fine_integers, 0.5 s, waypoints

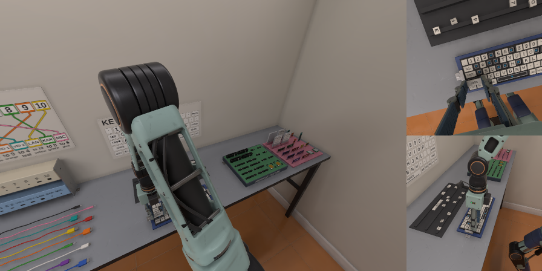R 418 33 52, -1 0 -100, -16 -99 0, 39. Camera -7 84 716, 68 -47 -56, -57 -82 0
41839,3296,5151,31296,-2510,-95,3896

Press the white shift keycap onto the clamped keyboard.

41806,3322,4025,31291,-2507,-142,3331
